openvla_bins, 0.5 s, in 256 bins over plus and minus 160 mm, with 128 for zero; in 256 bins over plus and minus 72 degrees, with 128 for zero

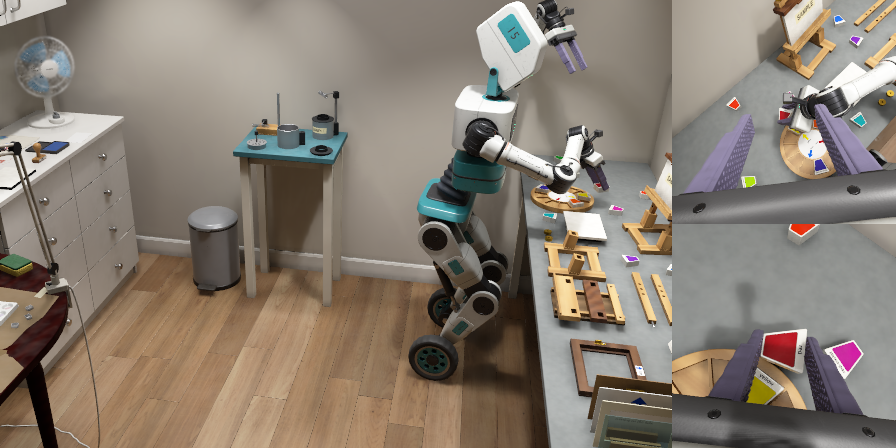R 1039 -156 2802, 52 69 50, 31 39 -86, 47. L 916 -591 2704, 42 90 -8, -75 29 -60, 70. Base. Camera 1958, 1 -89 -45

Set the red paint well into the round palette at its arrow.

35 137 108 122 185 157 74 128 128 128 128 128 128 139 128 128 128
